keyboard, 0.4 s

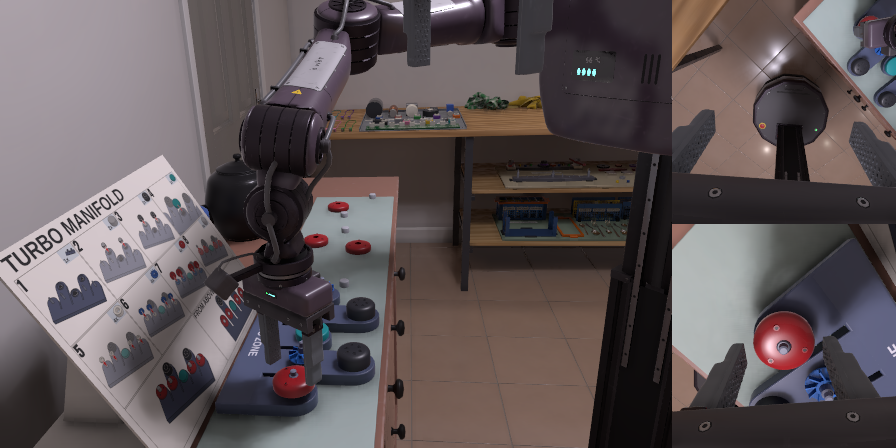R -75 411 599, -1 100 0, -75 0 66, 62. L 106 39 478, 0 100 0, -56 0 83, 110. Camera 475, -2 35 93, 100 5 0

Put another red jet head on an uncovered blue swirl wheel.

R> d16 r31 w73
